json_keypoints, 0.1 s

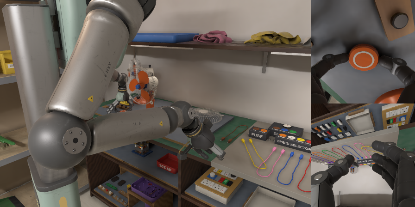R 351 -279 946, 64 0 -77, 0 100 0, 29, tips 0 -24 145, 23 23 147, 0 22 147, -23 23 147. L 466 640 801, -5 1 -100, 96 -27 -5, 47, tips 0 34 132, 23 -100 131, 0 -31 135, -23 -101 131. Base. Camera -213 -765 1369, 53 79 -31, 82 -57 -2
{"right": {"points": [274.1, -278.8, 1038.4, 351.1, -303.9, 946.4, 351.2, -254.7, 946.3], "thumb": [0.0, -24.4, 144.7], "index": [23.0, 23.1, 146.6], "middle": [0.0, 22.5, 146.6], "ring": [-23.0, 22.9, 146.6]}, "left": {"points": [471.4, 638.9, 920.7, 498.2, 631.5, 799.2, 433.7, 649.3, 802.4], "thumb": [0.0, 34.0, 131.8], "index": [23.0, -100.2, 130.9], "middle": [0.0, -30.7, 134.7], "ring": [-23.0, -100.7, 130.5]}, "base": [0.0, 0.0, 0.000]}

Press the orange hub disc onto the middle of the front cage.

{"right": {"points": [274.0, -278.8, 1038.4, 351.0, -304.2, 946.5, 351.1, -254.4, 946.3], "thumb": [0.0, -24.5, 144.6], "middle": [0.0, 22.0, 146.5], "ring": [-23.0, 23.1, 146.0]}, "left": {"points": [472.7, 638.5, 915.4, 488.1, 634.1, 794.0, 441.4, 646.9, 797.3], "thumb": [0.0, 24.0, 128.8], "index": [23.0, -94.2, 135.9], "middle": [0.0, -15.7, 129.7], "ring": [-23.0, -94.8, 135.6]}, "base": [-0.1, 0.0, 0.001]}
